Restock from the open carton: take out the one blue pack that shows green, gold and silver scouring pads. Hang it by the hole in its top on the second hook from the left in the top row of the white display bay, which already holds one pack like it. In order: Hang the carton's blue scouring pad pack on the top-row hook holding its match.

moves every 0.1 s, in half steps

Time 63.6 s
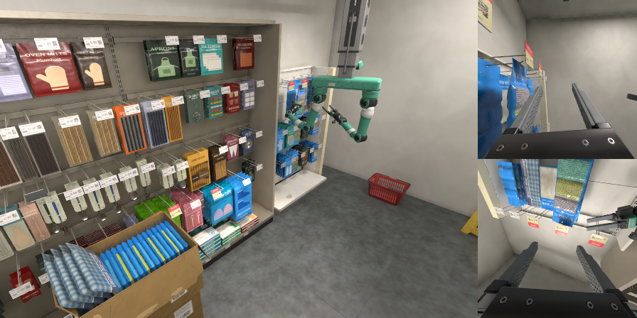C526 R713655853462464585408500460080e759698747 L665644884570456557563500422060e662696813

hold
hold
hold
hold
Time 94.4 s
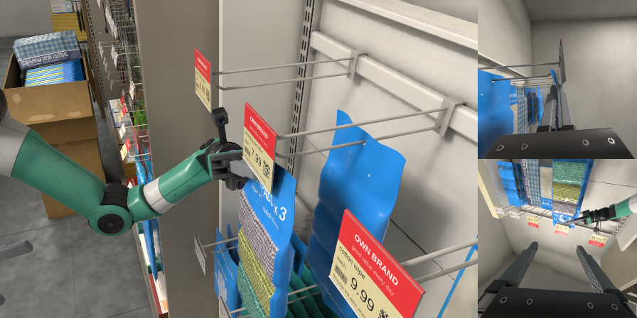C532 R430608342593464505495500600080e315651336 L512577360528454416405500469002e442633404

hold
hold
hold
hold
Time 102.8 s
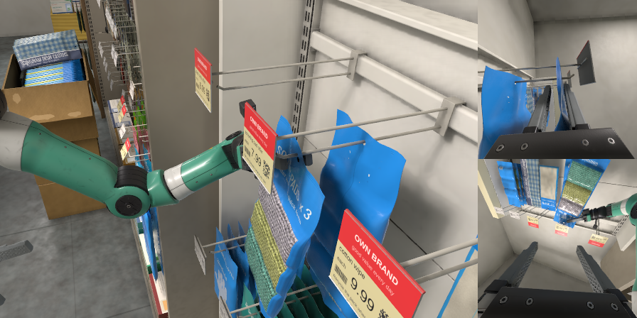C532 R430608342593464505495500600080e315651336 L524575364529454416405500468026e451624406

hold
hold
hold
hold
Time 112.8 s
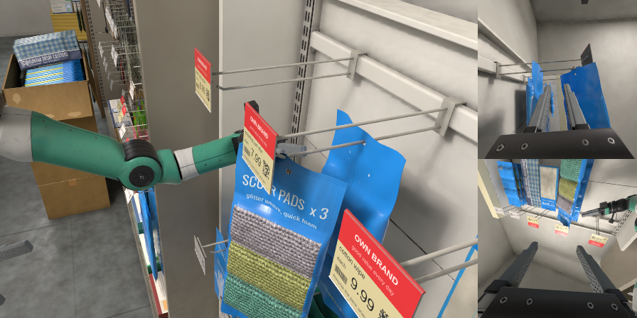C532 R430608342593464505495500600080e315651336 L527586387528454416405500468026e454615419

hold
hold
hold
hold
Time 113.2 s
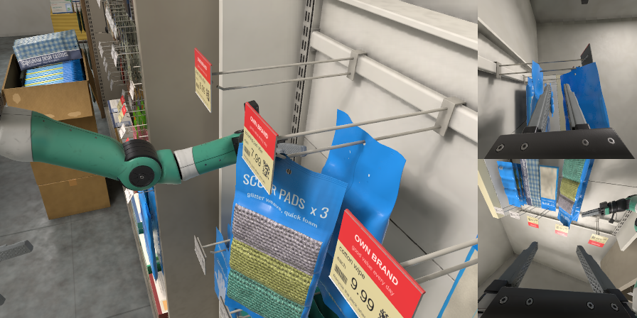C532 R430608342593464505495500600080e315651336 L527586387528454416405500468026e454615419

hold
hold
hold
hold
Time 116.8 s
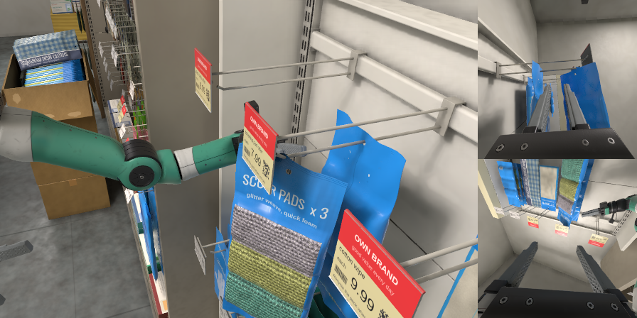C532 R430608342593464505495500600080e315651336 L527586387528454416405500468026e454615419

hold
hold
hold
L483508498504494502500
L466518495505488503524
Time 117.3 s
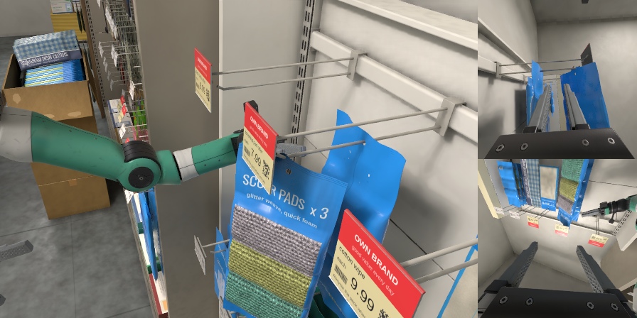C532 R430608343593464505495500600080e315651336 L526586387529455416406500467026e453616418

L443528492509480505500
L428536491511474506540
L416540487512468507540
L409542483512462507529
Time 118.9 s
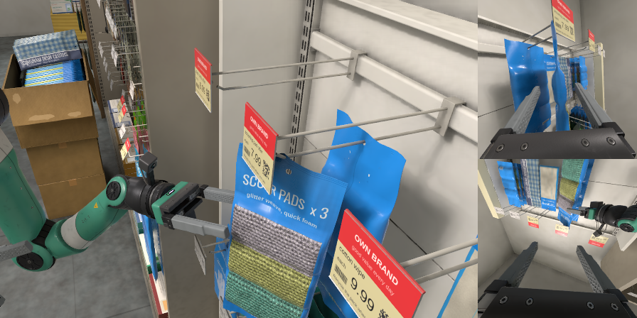C532 R430608342593464505495500600080e315651336 L508601364584477451449500414072e404651395

L576478452
L564484462499500502497
L550488470
L538490480
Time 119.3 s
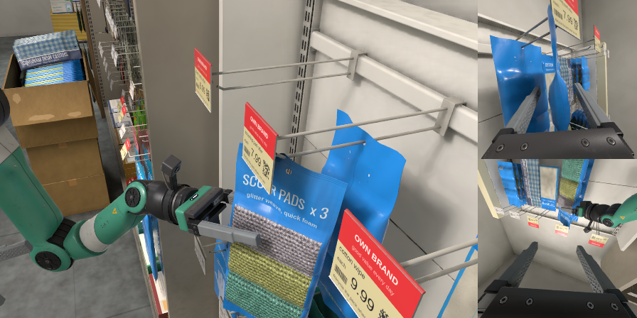C532 R430608342593464505495500600080e315651336 L518599358584477451449500414069e416648393

L523494487500500500497
hold
L504500497500500500497
hold
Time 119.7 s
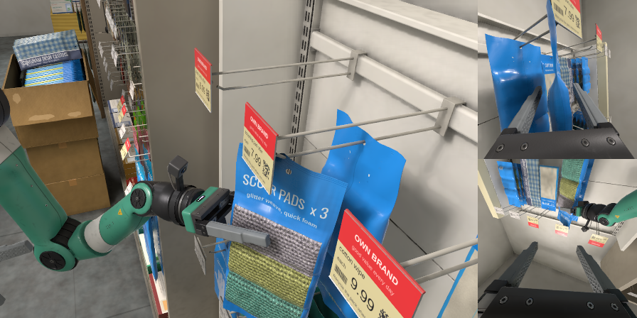C532 R430608342593464505495500600080e315651336 L520598357584477451449500414064e418647393

L500500500500500500497
hold
L500500500500500500497
hold
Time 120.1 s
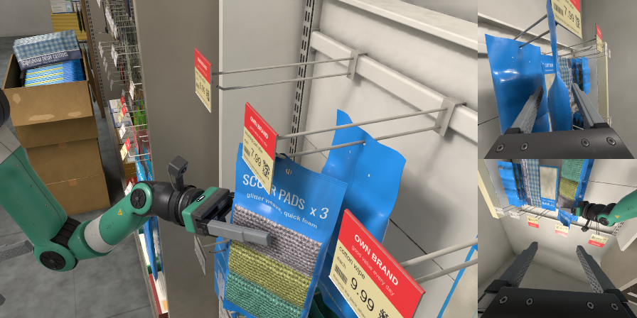C532 R430608342593464505495500600080e315651336 L520598357584477451449500414058e419647393

L500500500500500500497
hold
L500500500500500500497
hold
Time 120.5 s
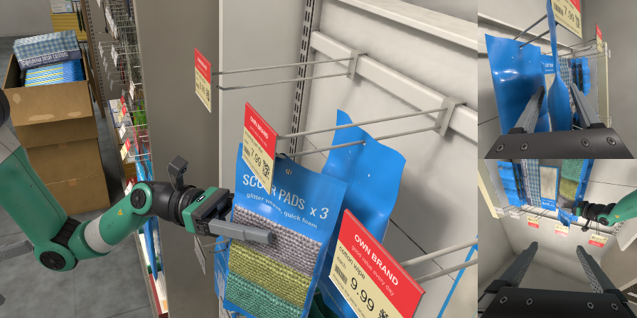C532 R430608342593464505495500600080e315651336 L520598357584477451449500414052e419647393

L500500500500500500497
hold
L500500500500500500497
hold
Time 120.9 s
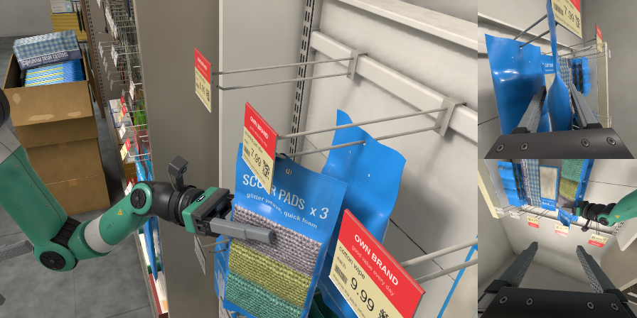C532 R430608342593464505495500600080e315651336 L520598357584477451449500414046e419647393

L500500500500500500497
hold
L500500500500500500497
hold
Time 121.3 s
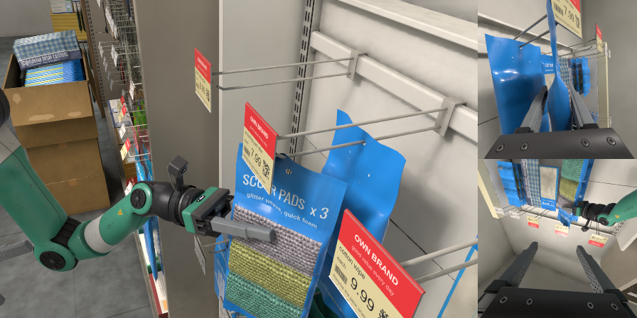C532 R430608342593464505495500600080e315651336 L520598357584477451449500414040e419647393

L500500500500500500497
hold
L500500500500500500497
hold
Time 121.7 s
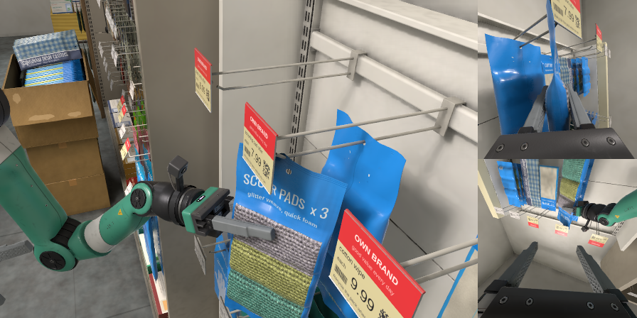C532 R430608342593464505495500600080e315651336 L520598357584477451449500414034e419647393

L500500500500500500497
hold
L500500500500500500497
hold
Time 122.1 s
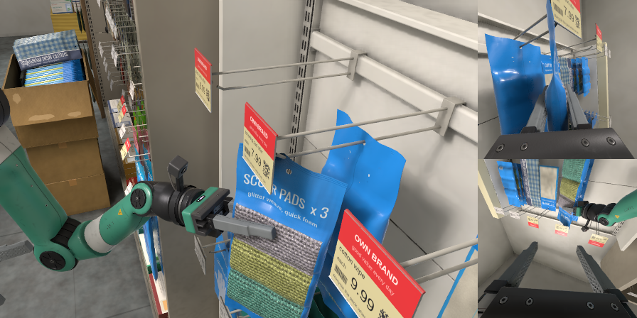C532 R430608342593464505495500600080e315651336 L520598357584477451449500414028e419647393

L500500500500500500497
hold
L500500500500500500497
hold
hold
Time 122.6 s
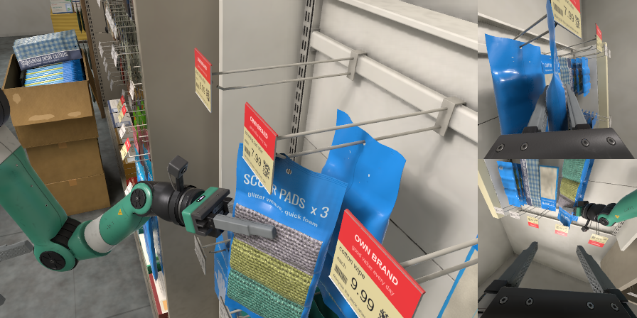C532 R430608342593464505495500600080e315651336 L520598357584477451449500414026e419647393

hold
hold
hold
hold
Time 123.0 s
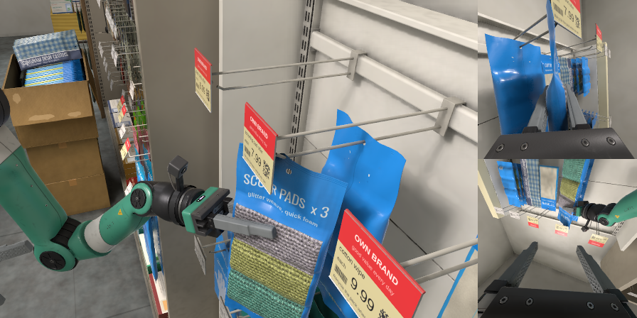C532 R430608342593464505495500600080e315651336 L520598357584477451449500414026e419647393

hold
hold
hold
hold
hold
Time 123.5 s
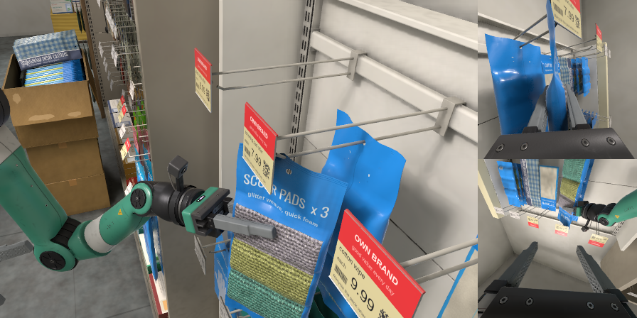C532 R430608342593464505495500600080e315651336 L520598357584477451449500414026e419647393

hold
hold
hold
hold
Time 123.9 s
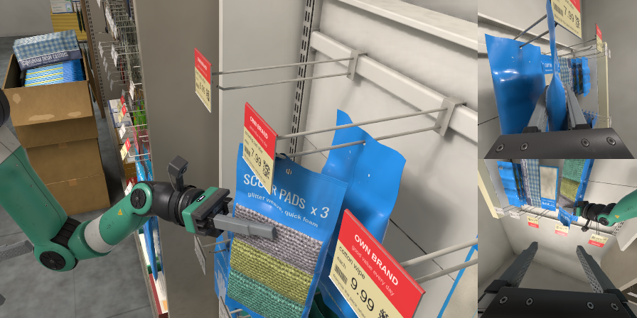C532 R430608342593464505495500600080e315651336 L520598357584477451449500414026e419647393

hold
hold
L500500500500504500500
L501500498500512500500
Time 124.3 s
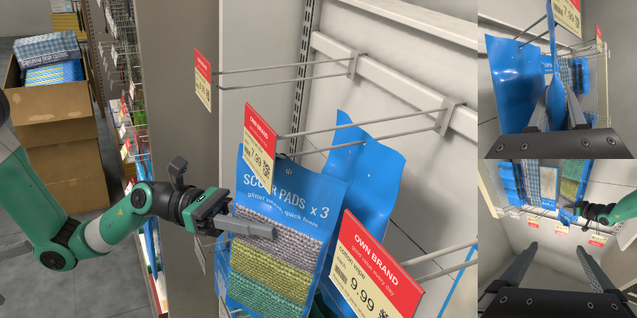C532 R430608342593464505495500600080e315651336 L520598357583477450449500414026e419647393

L501498498500520500500
L502498496500528500500
L500494496498534499500
L498496495498540499500
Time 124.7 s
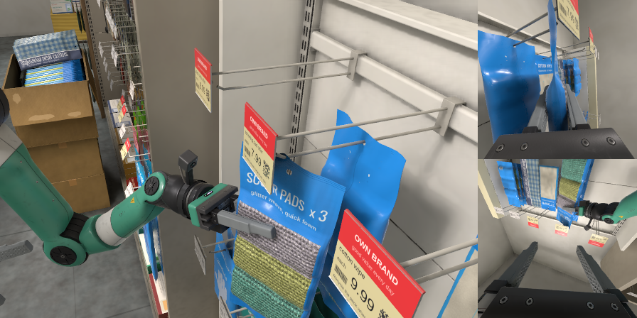C532 R430608343593464505495500600080e315651336 L521598357575476438436499423026e422646395

L497494496497542496500
L497496496497542496500
L497496496497542496500
L497496496499542497500
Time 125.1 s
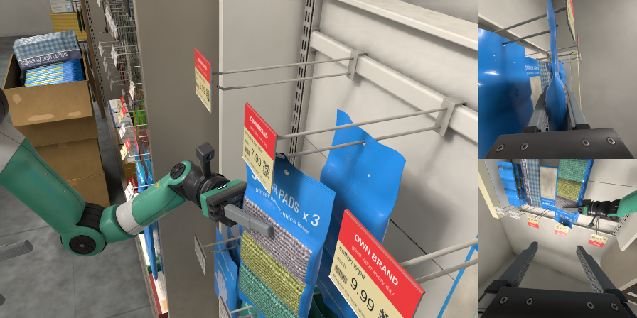C532 R430608343593464505495500600080e315651336 L520597356559474423420499439026e430642398

L497498496498538499500
L497498496498534499500
L497500496498528499500
L498498499498524499500
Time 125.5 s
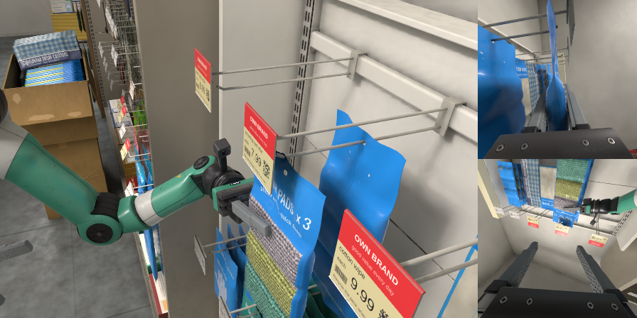C532 R430608343593464505495500600080e315651336 L520597355543473414411500455026e437637401

L498498499498518499500
L498498499500514500500
hold
hold
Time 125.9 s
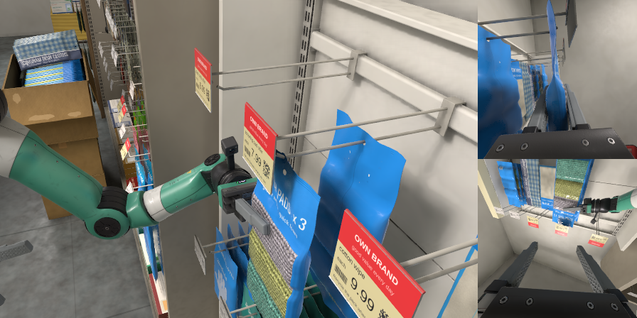C532 R430608343593464505495500600080e315651336 L520597355537473411407500462026e441634403

hold
hold
hold
hold
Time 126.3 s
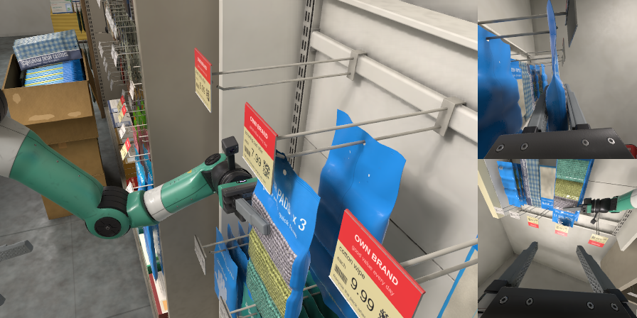C532 R430608342593464505495500600080e315651336 L520597355536473411407500462026e441634403

hold
hold
hold
hold
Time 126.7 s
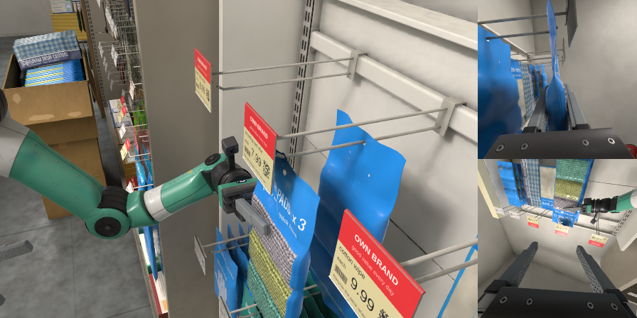C532 R430608342593464505495500600080e315651336 L520597355537473411407500462026e441634403

hold
hold
hold
hold
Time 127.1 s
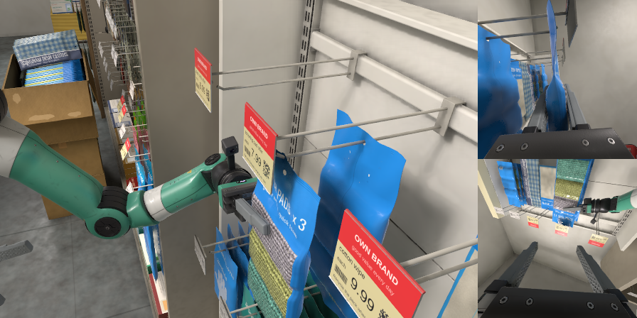C532 R430608342593464505495500600080e315651336 L520597355537473411407500462026e441634403

hold
hold
hold
hold
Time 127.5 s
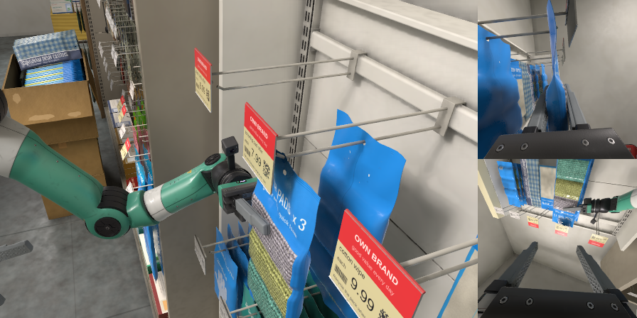C532 R430608342593464505495500600080e315651336 L520597355537473411407500462026e441634403

hold
hold
hold
hold
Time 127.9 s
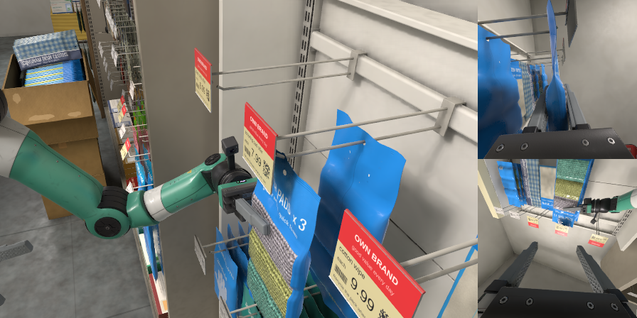C532 R430608342593464505495500600080e315651336 L520597355537473411407500462026e441634403

L498498499
L493498496498502499500
L489496494
L488494493
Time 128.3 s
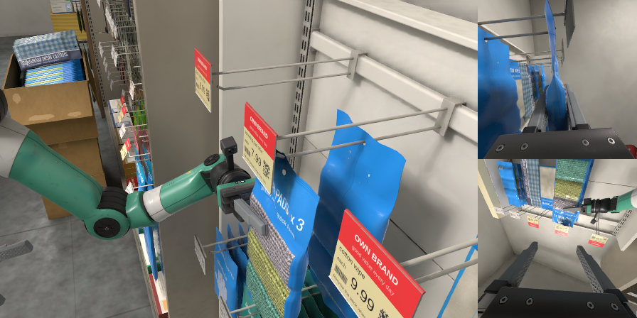C532 R430608342593464505495500600080e315651336 L519597355536472411407500463026e441634403

L487492495
L487492495
L487492495
L487494495
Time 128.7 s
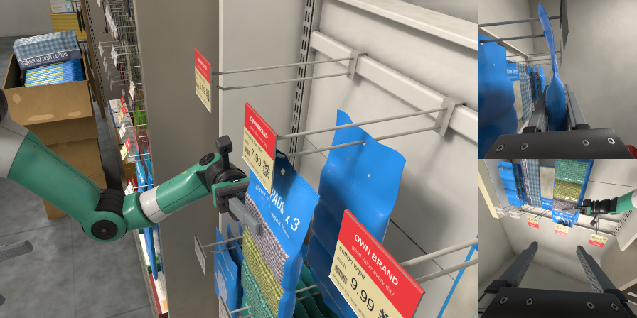C532 R430608342593464505495500600080e315651336 L516595354536472411407500463026e440635402

L487494495
L487496495
L485496494
L485496494
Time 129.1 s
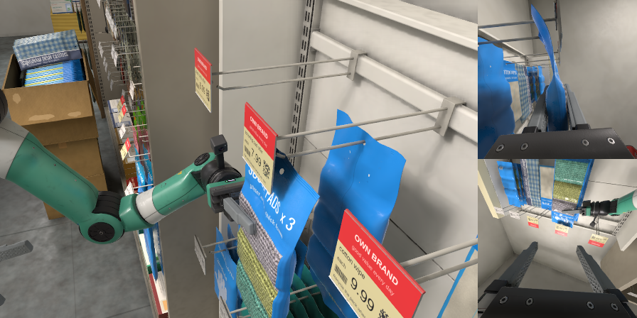C532 R430608342593464505495500600080e315651336 L514595353536472411407500463026e438637402

L485496494
L486498497
L488504501
L493508505
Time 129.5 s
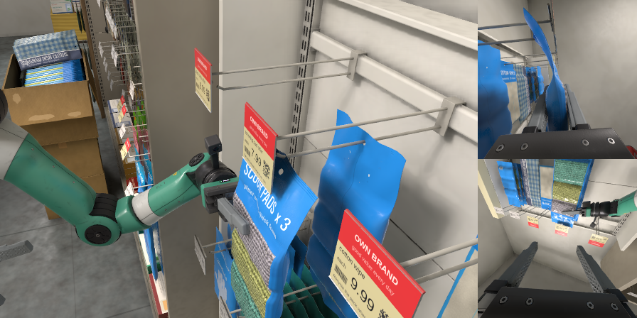C532 R430608342593464505495500600080e315651336 L512595353536472411407500463026e437638401

L498512508
L502512508
L504512509
L506512510
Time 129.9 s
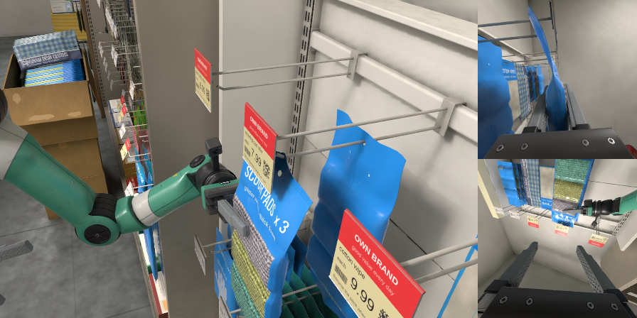C532 R430608342593464505495500600080e315651336 L512597354536472411407500463026e436638402

L506510510501500498500
L507510508
L505508507
hold
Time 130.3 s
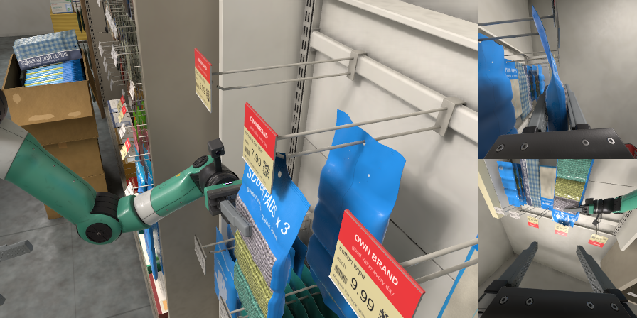C532 R430608342593464505495500600080e315651336 L513598355535472411407501463026e436638402

hold
hold
hold
hold
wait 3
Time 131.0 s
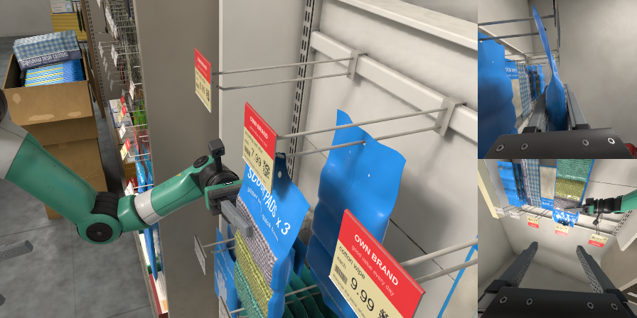C532 R430608342593464505495500600080e315651336 L513598355536472411407500463026e436638402

hold
hold
L497492494
L496484486499500502500
L493476483
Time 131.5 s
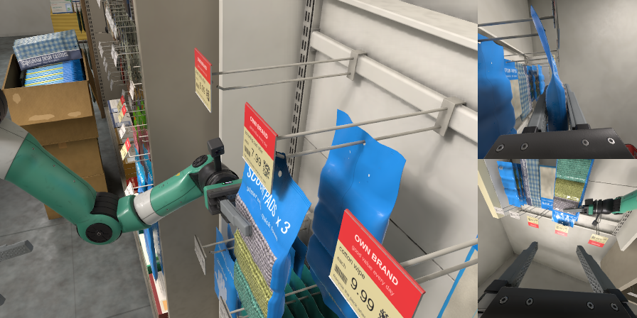C532 R430608342593464505495500600080e315651336 L513597354536472411407500463026e436638402

L490476481
L483476484
L479480484
L475482487
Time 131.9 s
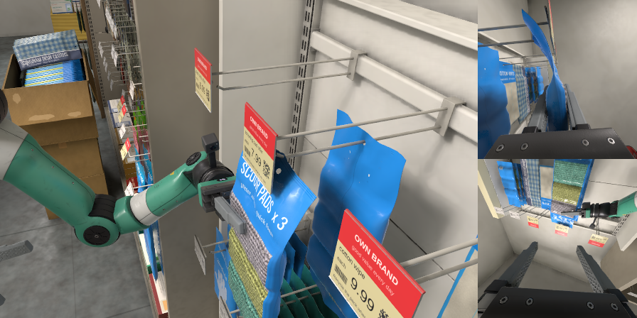C532 R430608342593464505495500600080e315651336 L511593352536473411407499463026e436638401

L474484488
L476484489
L478486490
L481488492
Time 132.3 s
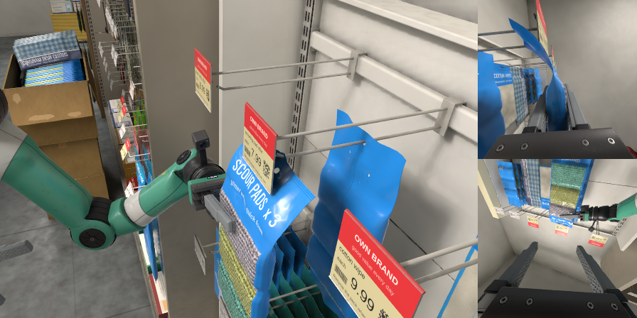C532 R430608342593464505495500600080e315651336 L507591350536472411407500463026e434639400

L487490495
hold
hold
L498500499
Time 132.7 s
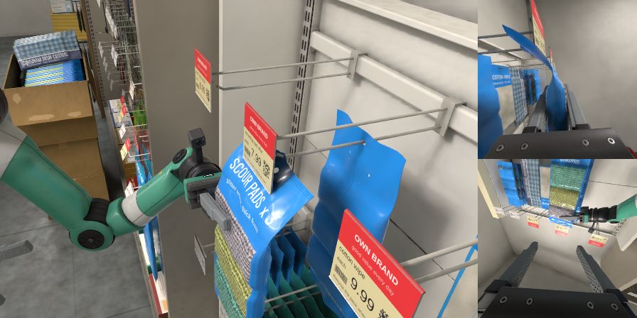C532 R430608342593464505495500600080e315651336 L506590350536472411407499463026e433640400

hold
hold
hold
hold
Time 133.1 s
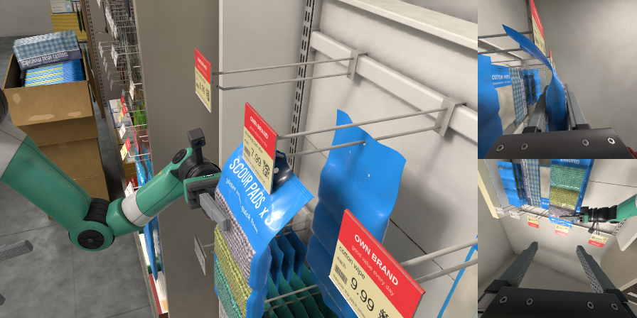C532 R430608343593464505495500600080e315651336 L506590349536472411407500463026e433640400

hold
hold
hold
hold
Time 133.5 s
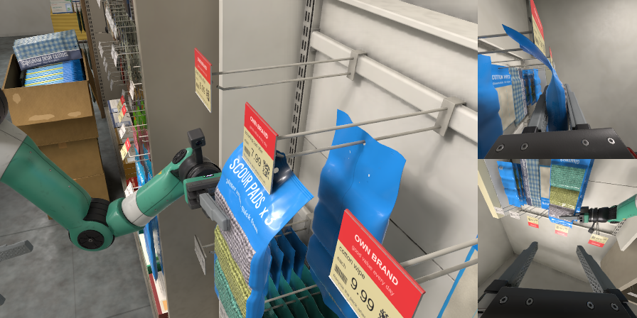C532 R430608343593464505495500600080e315651336 L506590349536472411407499463026e433640400

L500500500500500500497
L498496499
L496492498
L495488497
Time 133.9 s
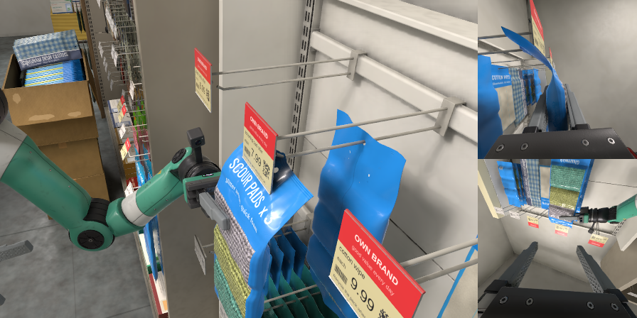C532 R430608342593464505495500600080e315651336 L505590349536472411407499463025e433640400

L493486496501500498497
L492486498
L492486498501500498497
L492486498
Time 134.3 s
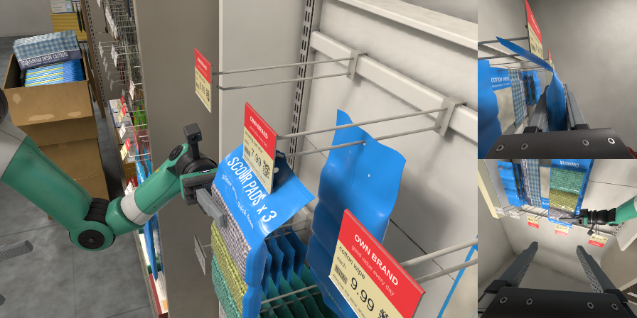C532 R430608342593464505495500600080e315651336 L504587349536473411407500463024e434640400

L493486496500500500497
L493484496
L493486496
L492486498
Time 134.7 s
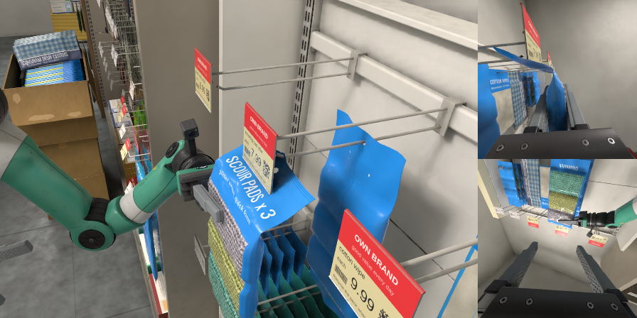C532 R430608342593464505495500600080e315651336 L503585348536473411407500463024e434640400

L492486498
L492486498
L493486496
L491486495
